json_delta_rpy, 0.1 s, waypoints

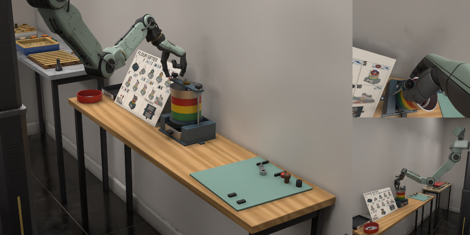R 726 242 262, 2 0 -100, 90 -44 2, 27, tips 20 24 149, 20 88 150, 8 54 85, -14 48 78. Base. Camera -581 -1855 966, 50 79 -35, 85 -53 0

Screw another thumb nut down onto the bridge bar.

{"arm": {"position": {"x": -15.9, "y": 3.6, "z": 2.0}, "rotation": {"roll": -0.2, "pitch": 1.0, "yaw": 2.7}, "thumb": {"thumb_x": 0.0, "thumb_y": 0.2, "thumb_z": 0.0}, "index": {"index_x": 0.1, "index_y": -0.5, "index_z": 0.0}, "middle": {"middle_x": 0.0, "middle_y": -0.1, "middle_z": 2.2}, "ring": {"ring_x": 0.0, "ring_y": 0.1, "ring_z": 1.5}}, "base": {"forward": 0.1, "left": 0.0, "turn_left": 0.0}}
